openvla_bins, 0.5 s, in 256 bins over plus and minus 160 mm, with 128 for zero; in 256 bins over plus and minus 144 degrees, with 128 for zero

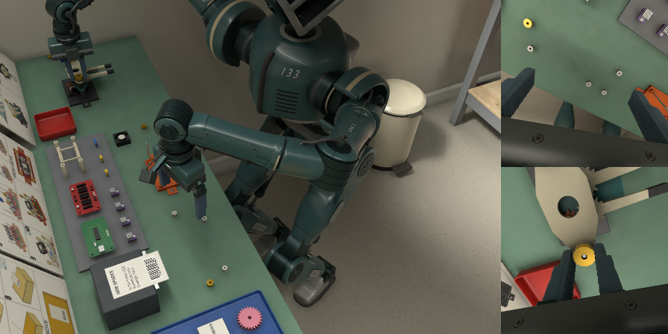R -493 -264 1527, -2 69 72, 94 -23 25, 23. L -142 60 1115, -2 69 72, -68 -54 50, 110. Base. Camera 1839, 2 -69 -72

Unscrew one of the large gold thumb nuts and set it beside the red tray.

128 128 128 129 111 110 29 128 128 128 128 128 128 255 128 128 128
